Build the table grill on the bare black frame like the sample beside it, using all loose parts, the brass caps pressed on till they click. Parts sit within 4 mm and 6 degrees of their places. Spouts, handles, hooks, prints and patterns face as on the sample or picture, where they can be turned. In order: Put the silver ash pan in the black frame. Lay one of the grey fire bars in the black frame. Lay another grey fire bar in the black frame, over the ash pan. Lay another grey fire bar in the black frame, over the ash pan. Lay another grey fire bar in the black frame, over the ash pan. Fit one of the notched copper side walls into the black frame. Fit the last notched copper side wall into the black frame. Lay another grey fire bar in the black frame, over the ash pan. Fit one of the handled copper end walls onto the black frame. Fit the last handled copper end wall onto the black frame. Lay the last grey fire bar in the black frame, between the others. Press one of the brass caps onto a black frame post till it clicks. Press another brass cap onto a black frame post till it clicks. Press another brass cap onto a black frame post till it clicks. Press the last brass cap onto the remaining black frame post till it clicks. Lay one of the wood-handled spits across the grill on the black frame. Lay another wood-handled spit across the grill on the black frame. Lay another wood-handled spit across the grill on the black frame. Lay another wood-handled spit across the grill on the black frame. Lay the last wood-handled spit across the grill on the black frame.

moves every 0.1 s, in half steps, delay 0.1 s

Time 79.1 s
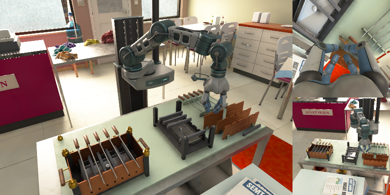C529 R578621438499600500596500527028t500476657i523500657m500523658r477500657e523545483

R605502516498568499500t500502499i497500499m500496498r502500499
R597500513498564499500t500505498i493500497m500491496r507500497
R579502511499552497500t500502499i498500499m500497499r502500499
R554506508501536498500t500503499i496500498m500495498r505500498e541524497
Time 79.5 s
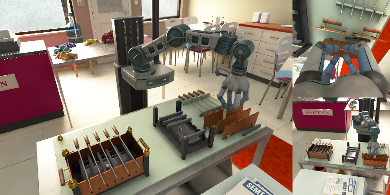C529 R598622441499600500598501481019t500480656i519500655m500518655r481500655e540550483

R528506504501520498500t500498501i503500502m500505502r497500502e523520495
R512506502500508500500
hold
Rt500499501
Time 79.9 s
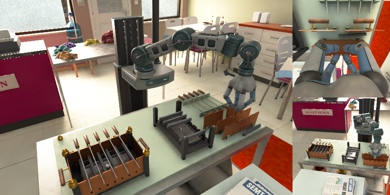C529 R602623442499600500596501472025t500478657i522500657m500522657r478500657e543553483

R499500497
hold
hold
R500512500
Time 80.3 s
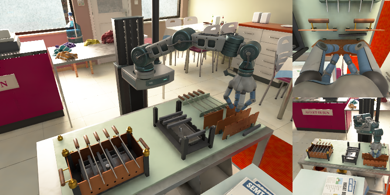C529 R602623442500600500596500472026t500478658i522500657m500522657r478500657e543553482

R500528500
R500544500
R500552500
R500544500
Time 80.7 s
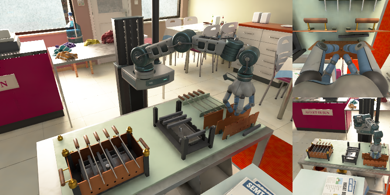C529 R602631442500600500596500472026t500478658i522500657m500522657r478500657e544556482

R500530500
R500514500
hold
hold
